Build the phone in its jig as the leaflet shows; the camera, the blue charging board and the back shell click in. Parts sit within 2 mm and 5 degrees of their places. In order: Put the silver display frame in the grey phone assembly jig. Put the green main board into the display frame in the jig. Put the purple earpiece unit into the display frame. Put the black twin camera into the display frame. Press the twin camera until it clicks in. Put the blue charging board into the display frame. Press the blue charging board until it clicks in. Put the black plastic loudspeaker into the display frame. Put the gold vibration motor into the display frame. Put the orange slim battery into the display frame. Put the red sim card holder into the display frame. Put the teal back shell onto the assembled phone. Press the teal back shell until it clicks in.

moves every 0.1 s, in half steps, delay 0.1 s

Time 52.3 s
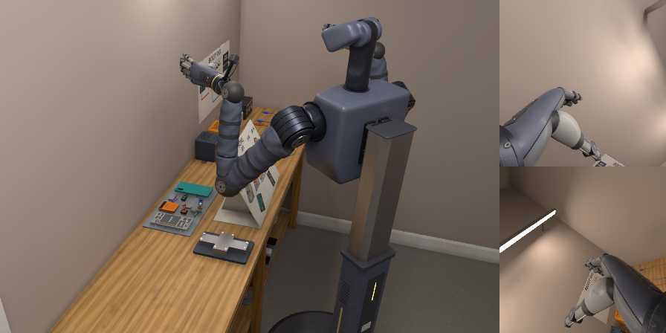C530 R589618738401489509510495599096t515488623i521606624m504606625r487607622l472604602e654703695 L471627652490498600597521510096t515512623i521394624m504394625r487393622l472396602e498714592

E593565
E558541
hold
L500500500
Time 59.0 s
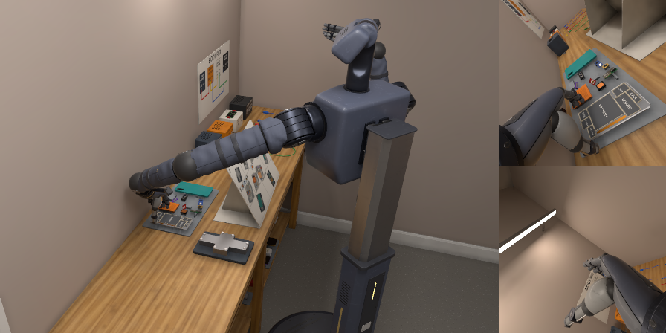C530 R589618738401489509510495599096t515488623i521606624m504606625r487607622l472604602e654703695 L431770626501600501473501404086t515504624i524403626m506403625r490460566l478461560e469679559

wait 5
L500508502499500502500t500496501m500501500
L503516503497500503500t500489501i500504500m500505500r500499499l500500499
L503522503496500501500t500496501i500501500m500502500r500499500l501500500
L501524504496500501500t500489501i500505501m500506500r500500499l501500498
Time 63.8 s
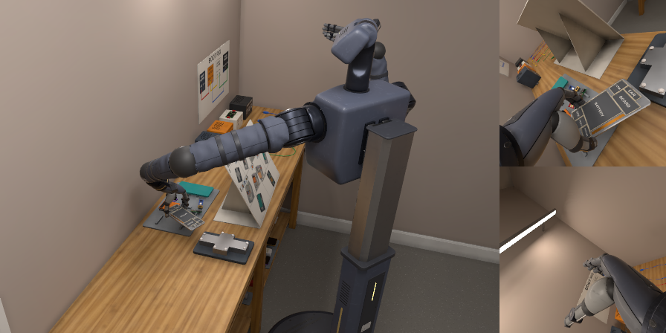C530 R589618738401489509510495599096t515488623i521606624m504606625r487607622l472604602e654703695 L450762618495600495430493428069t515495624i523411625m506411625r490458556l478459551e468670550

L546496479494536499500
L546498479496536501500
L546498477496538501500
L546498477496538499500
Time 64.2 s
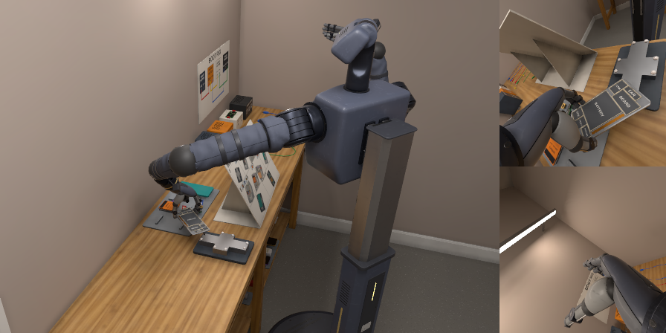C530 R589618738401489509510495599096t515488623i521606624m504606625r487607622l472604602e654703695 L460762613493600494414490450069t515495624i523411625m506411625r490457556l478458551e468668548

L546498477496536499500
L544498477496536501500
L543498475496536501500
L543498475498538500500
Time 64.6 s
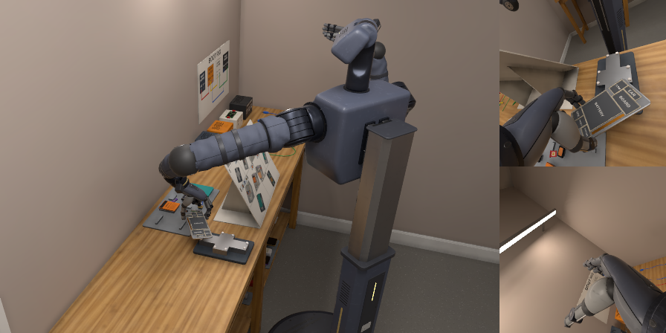C530 R589618738401489509510495599096t515488623i521606624m504606625r487607622l472604602e654703695 L469761608490599493404489476069t515495624i523411625m506411625r490457556l478458551e468667547

L541498476498538500500
L541498476498536500500
L539500474498536500500
L539500474499536502500
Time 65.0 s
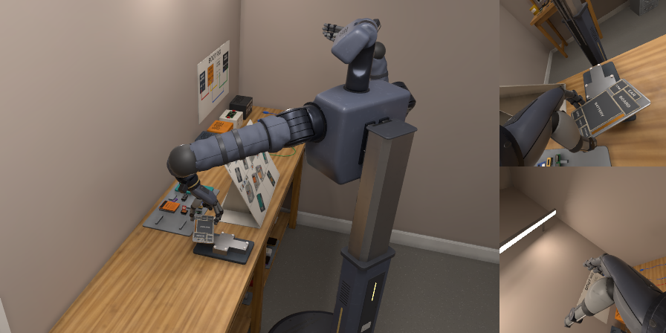C530 R589618738401489509510495599096t515488623i521606624m504606625r487607622l472604602e654703695 L478761603488599495401488503069t515495624i523411625m506411625r490457556l478458551e469667546

L537498475499538502500
L537498475499538502500
L535498475500536502500
L533498476500536502500
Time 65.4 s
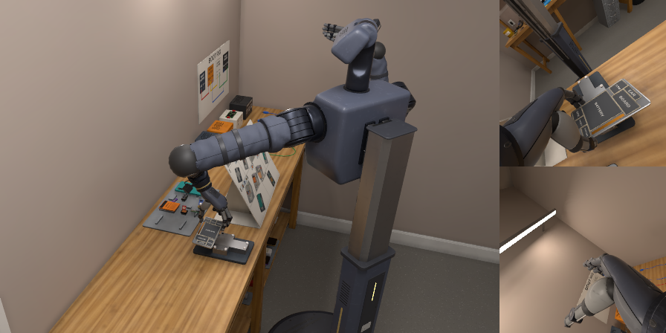C530 R589618738401489509510495599096t515488623i521606624m504606625r487607622l472604602e654703695 L486761597485599499406486531069t515495624i523411625m506411625r490457556l478458551e469666545

L531498476500536502500
L530498478500536502500
L528498479500536502500e499496502
L526498479500538502500
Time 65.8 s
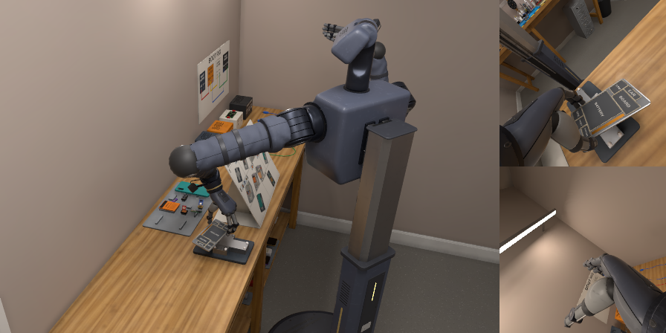C530 R589618738401489509510495599096t515488623i521606624m504606625r487607622l472604602e654703695 L492760593484599504418484555069t515495624i523411625m506411625r490457556l478458551e469666544

L522498480501538504500
L522498480499536504500
L519498483499536502500
L513500487500536500500
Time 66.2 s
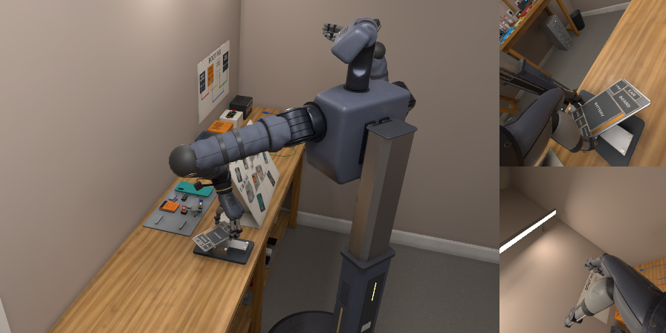C530 R589618738401489509510495599096t515488623i521606624m504606625r487607622l472604602e654703695 L496760589483598509437482575069t515495624i523411625m506411625r490457556l478458551e469667545

L508500492500538500500
L505500495498538500500
L501500496496536501500
L500500498496536501500
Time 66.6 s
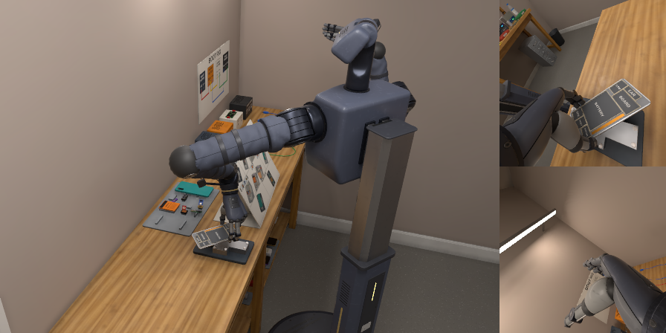C530 R589618738401489509510495599096t515488623i521606624m504606625r487607622l472604602e654703695 L498760587486598512460483590069t515495624i523411625m506411625r490457556l478458551e469668546

L500500500496536499500
L502502500494536499500
L506502499492536500500
L510502500490536500500e495514532
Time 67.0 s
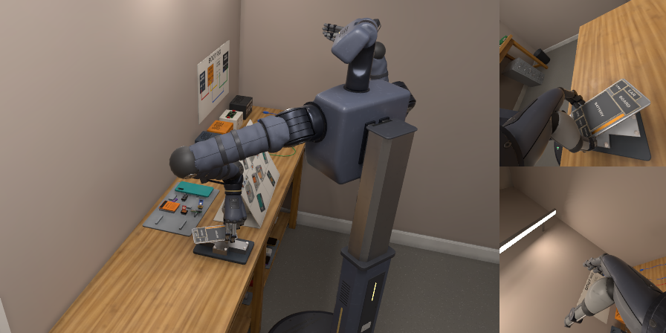C530 R589618738401489509510495599096t515488623i521606624m504606625r487607622l472604602e654703695 L498761587490599511486487598069t515495624i523411625m506411625r490457556l478458551e468671550

L514502499490536500500
L516504498490536500500
L521506495488534501500
L523508494488534501500
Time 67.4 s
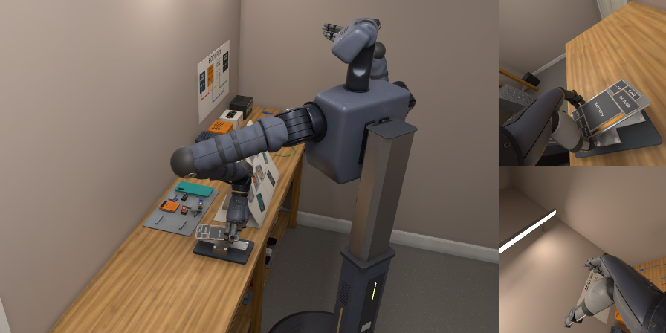C530 R589618738401489509510495599096t515488623i521606624m504606625r487607622l472604602e654703695 L502762587492600506512495599069t515495624i523411625m506411625r490457556l478458551e468675557

L519506495490526500500
hold
hold
L500500498
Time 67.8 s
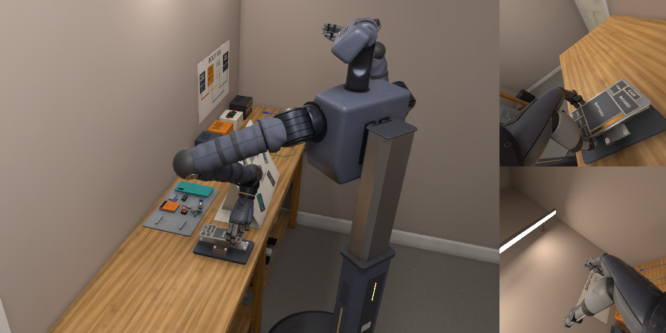C530 R589618738401489509510495599096t515488623i521606624m504606625r487607622l472604602e654703695 L504762586493600502524500597069t515495624i523411625m506411625r490457556l478458551e469678561

hold
hold
L504512499498504500500
L508520498498508500500
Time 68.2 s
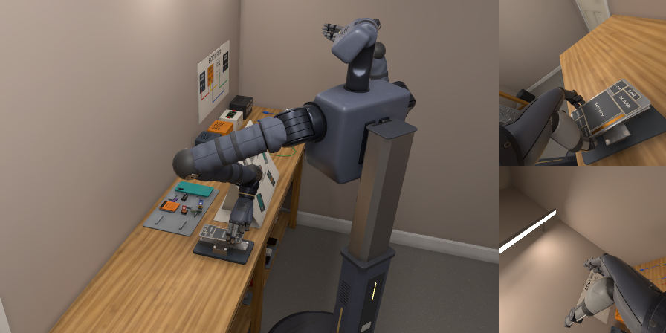C530 R589618738401489509510495599096t515488623i521606624m504606625r487607622l472604602e654703695 L504763585492600501524500597069t515495624i523411625m506411625r490457556l478458551e469679561

L506516499
L502504500500502500500
L500500500
hold
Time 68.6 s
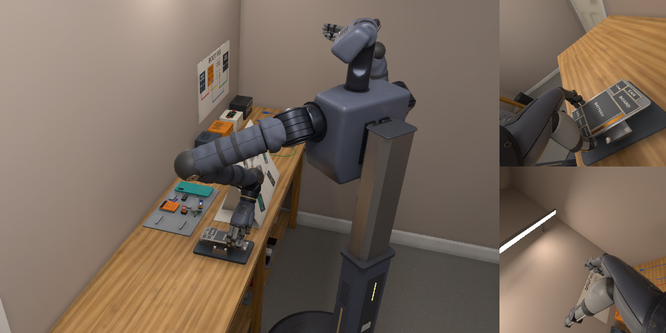C530 R589618738401489509510495599096t515488623i521606624m504606625r487607622l472604602e654703695 L505765585493600501527501596069t515495624i523411625m506411625r490457556l478458551e469680562

hold
hold
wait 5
L502506500
L502512501500502500500
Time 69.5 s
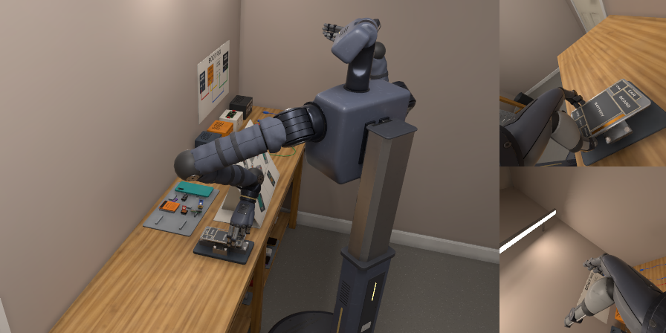C530 R589618738401489509510495599096t515488623i521606624m504606625r487607622l472604602e654703695 L505766585493600501527501596069t515495624i523411625m506411625r490457556l478458551e469681563

L504516501
L504518501500502502500
L502516501
L500514502
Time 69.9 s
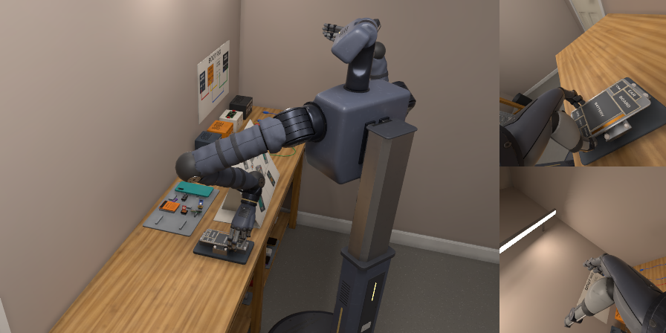C530 R589618738401489509510495599096t515488623i521606624m504606625r487607622l472604602e654703695 L506770586492600501528501596069t515495624i523411625m506411625r490457556l478458551e470683564

L500510500
L500508500t500485499i500507500m501508499
Lt500495500i500502500m500503500
Lt500501500i500499500m500499500
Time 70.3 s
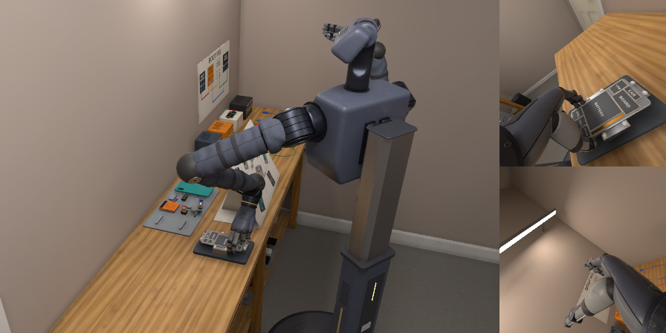C530 R589618738401489509510495599096t515488623i521606624m504606625r487607622l472604602e654703695 L506771586492600501528501596070t515496624i523411625m507411625r490457556l478458551e471684565

Lt500502500i500498500m499498500
Lt500503500i500496500m500497500
Lt500504500i500496500m500496500
Lt500505500i500496500m500495500r500502504l500502504
Ll500501503
Lr500502507l501502506
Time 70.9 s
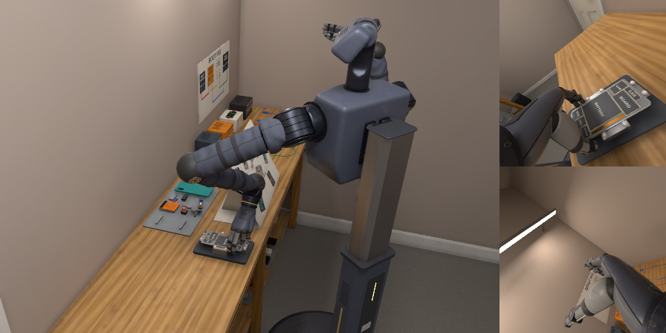C530 R589618738401489509510495599096t515488623i521606624m504606625r487607622l472604602e654703695 L506771586492600502528501596081t515501624i523405625m506405625r490458557l478459553e471684565

Ll501500503
Lr500500502l500500503
Lr500500502l500500502
Lr500500502
hold
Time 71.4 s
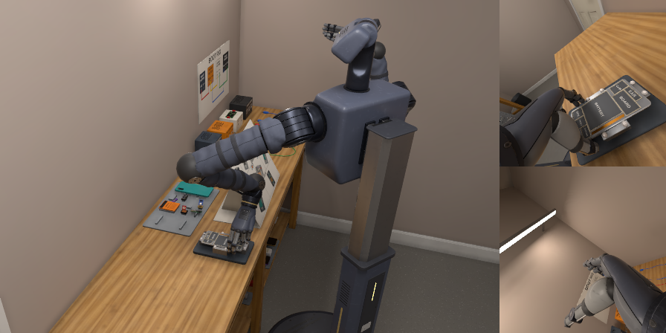C530 R589618738401489509510495599096t515488623i521606624m504606625r487607622l472604602e654703695 L506771586492600502528501596083t515503624i524405625m506404625r490459564l478460558e471684565

Lr500500502l501500501
L500498500
L498480500r500501501
L494460501502496500500r500501501l500501501
L479456507510484500500
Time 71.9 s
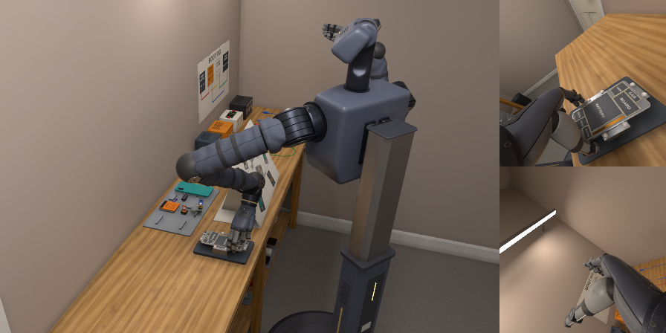C530 R589618738401489509510495599096t515488623i521606624m504606625r487607622l472604602e654703695 L505767586492600502527500596083t515503624i524405625m506404625r490460566l479460559e470682563

L468462512515476503500
L476478510511482502500
L491492504
hold
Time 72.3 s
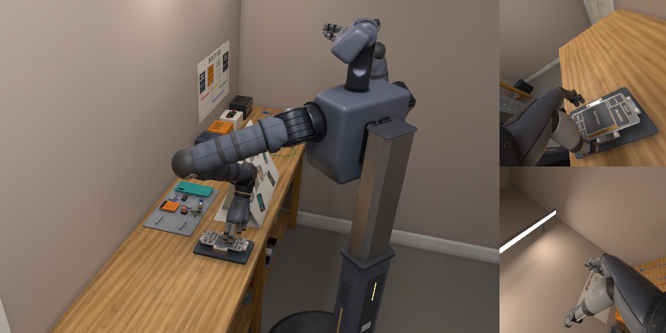C530 R589618738401489509510495599096t515488623i521606624m504606625r487607622l472604602e654703695 L501762588491599508516493599083t515503624i523405625m506404625r490460566l479461560e468676557

hold
hold
Lt500501500i499498500m500506499
Lt500504500i496495500m499527492
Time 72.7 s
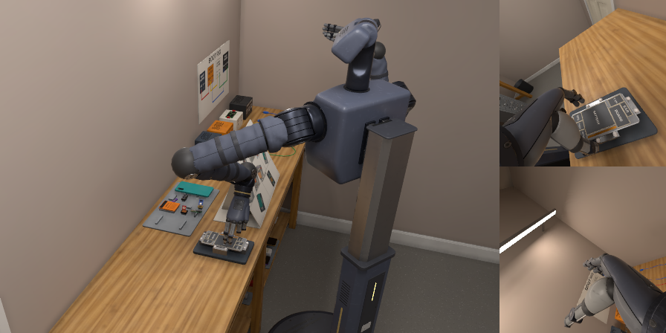C530 R589618738401489509510495599096t515488623i521606624m504606625r487607622l472604602e654703695 L501762588491599508516493599083t515503624i523404625m506405625r490460566l479461560e468676557

Lt501507499i494492499m499547471
Lt501508499i493492498m500544455
hold
hold
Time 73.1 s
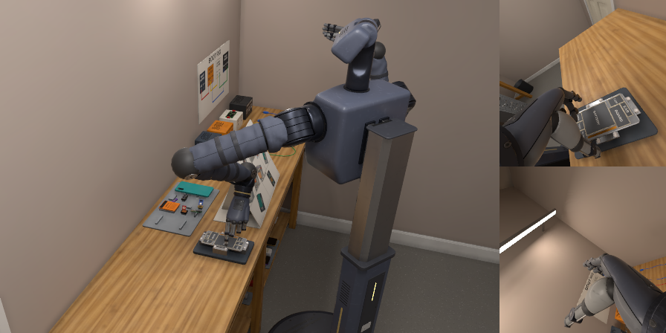C530 R589618738401489509510495599096t515488623i521606624m504606625r487607622l472604602e654703695 L501762588491599508516493599071t515511623i516395624m505455584r490460566l479461560e468676557

Lt500501500m501502493
Lm501500495
Lm500500496
Lt500498501i500504501
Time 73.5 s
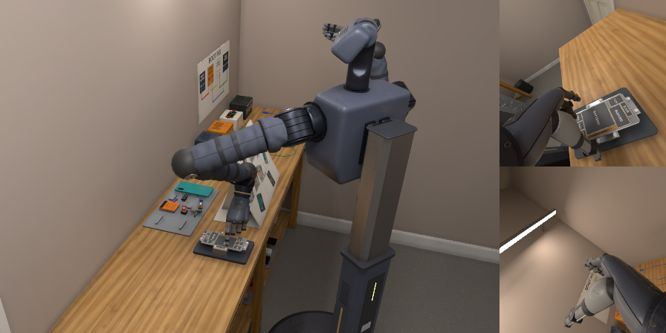C530 R589618738401489509510495599096t515488623i521606624m504606625r487607622l472604602e654703695 L501762588491599508516493599072t515512623i515395624m506457575r490460566l479461560e468676557

L487492507506488501500t500489502i500516501
L469482516515474501500t500488501i500518497
L458478521518468500500t500487501i500515493
L456478521518466500500i500512484
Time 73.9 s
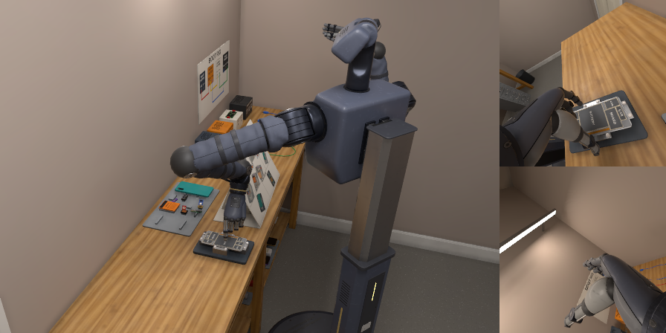C530 R589618738401489509510495599096t515488623i521606624m504606625r487607622l472604602e654703695 L495759591489598515501485599051t515501625i515413621m506457575r490460566l479461560e468671552

L455480525516464498500i500504492
L453484528516464496500t500499497i500504492
L452488532514466497500t500496494i500501497
L453492536509464496500t500491487i500502496
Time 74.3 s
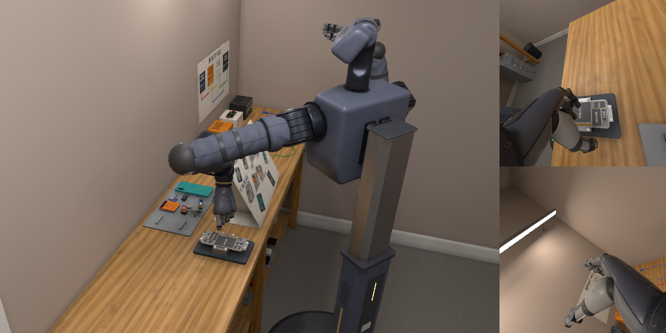C530 R589618738401489509510495599096t515488623i521606624m504606625r487607622l472604602e654703695 L485755597486596523475474593042t516495623i516420610m506457575r490460566l479461560e468666547

L452498540507464496500t501488489i500502500
L454502546505464497500t501481497i502512496m500500498r500499498l500500498
L454506550501462496500t499503502i500500499m500500499r500499500l501500500e491506539
L456508556497462497500t500502494i500497500
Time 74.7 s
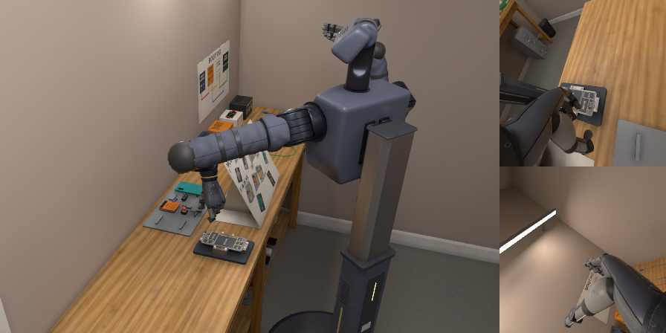C530 R589618738401489509510495599096t515488623i521606624m504606625r487607622l472604602e654703695 L475756607483596521449473582023t516480616i517428607m506457573r490459565l479461559e467666551

L460510563494464501500t500506493m500500501r500500501l500500501
L467510568493464504500t500501493
L479508567493464498500t500500497
L492506560494464491500
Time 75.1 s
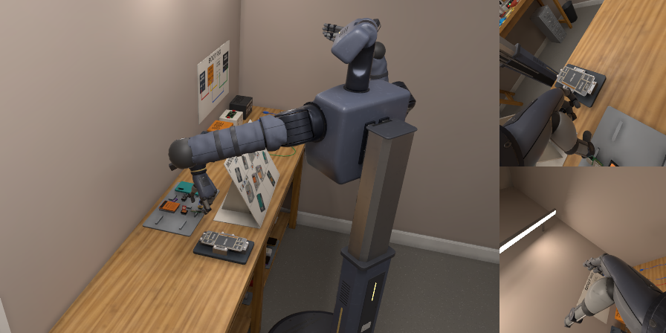C530 R589618738401489509510495599096t515488623i521606624m504606625r487607622l472604602e654703695 L468758620479597511429477566032t516486609i516421609m506457574r490459566l478461560e466671565

L497508554493466487500
L493510549493466487500
L489514548493466487500
L488518546491466488500
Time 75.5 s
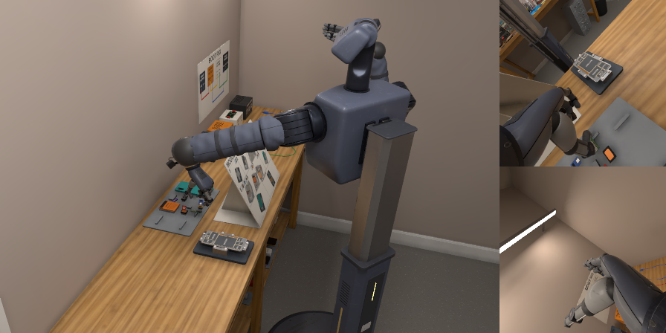C530 R589618738401489509510495599096t515488623i521606624m504606625r487607622l472604602e654703695 L467760631487599501412488546032t516485608i516421609m506457574r490459566l478461560e468676578

L489522548491466488500
L487526548489466488500
L487538540490472492500
L489552529493478496500
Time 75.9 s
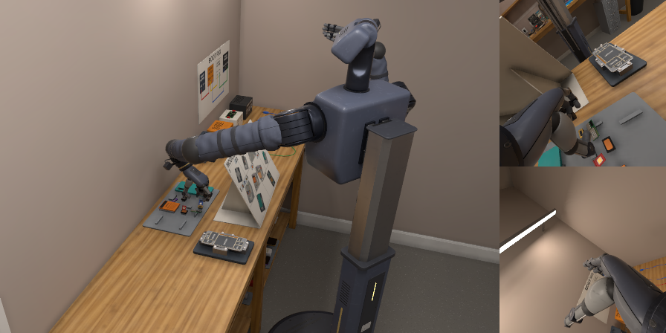C530 R589618738401489509510495599096t515488623i521606624m504606625r487607622l472604602e654703695 L465766641497599491403499525032t516485608i516421609m506457574r490459566l478461560e474683594

L494550516497488497500
L497540503
L498524499500500502500
hold
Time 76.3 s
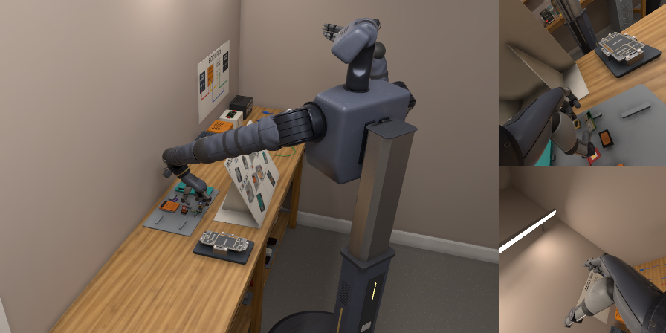C530 R589618738401489509510495599096t515488623i521606624m504606625r487607622l472604602e654703695 L464775643499599489402501519032t516485608i516421609m506457574r490459566l478461560e480688603

hold
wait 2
L500500500
hold
hold
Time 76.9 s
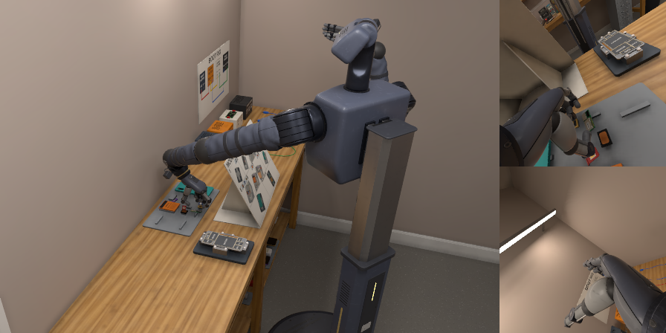C530 R589618738401489509510495599096t515488623i521606624m504606625r487607622l472604602e654703695 L464775643498599489402500519032t516485608i516421609m506457574r490459566l478461560e480688603

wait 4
R500506500e500506500 L500498500e495502495
R500516500e500516500 Le487506489
R500524500e500526500 Le483510481
R500526500e500526502 L498500500e483512481
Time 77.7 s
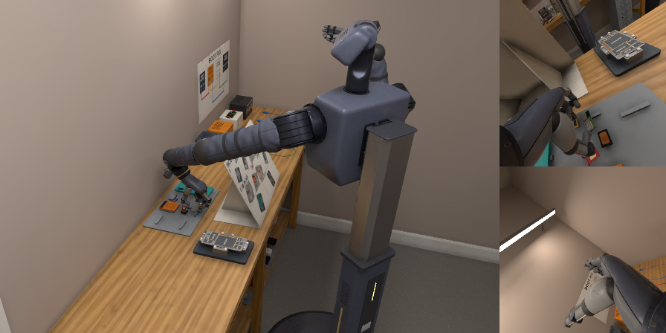C530 R589621738401489509510495599096t515488623i521606624m504606625r487607622l472604602e654706695 L464775643498599489402500519032t516485608i516421609m506457574r490459566l478461560e478690601

R500522500e500522502 Le487510487
R502512500e500514502 L500500500
hold
hold
